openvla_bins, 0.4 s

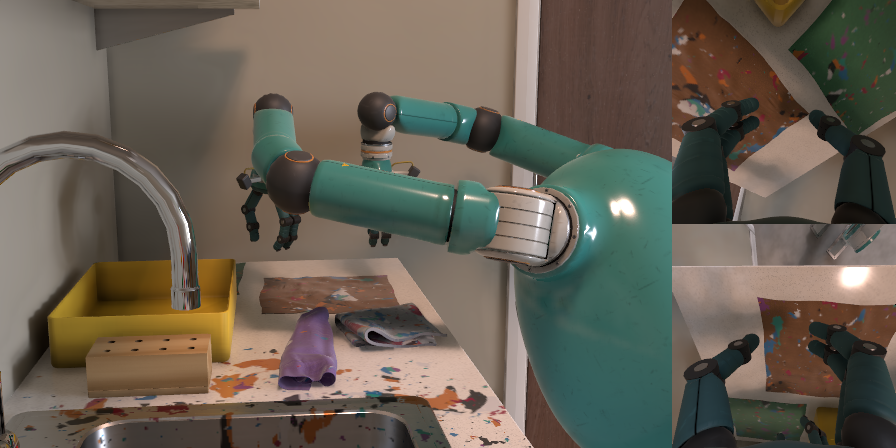R 76 17 1600, 0 97 25, 14 25 -96, 55, tips 0 -36 146, 12 35 146, -12 35 147. L -127 26 1563, -5 97 23, -76 -19 62, 55, tips 0 37 145, 12 -35 147, -12 -36 147. Base. Camera 412, -1 -98 -18

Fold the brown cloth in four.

128 126 106 122 128 126 100 128 131 128 128 125 128 128 126 128 140 124 114 125 179 132 99 128 125 129 128 130 128 128 130 129 128 128 128
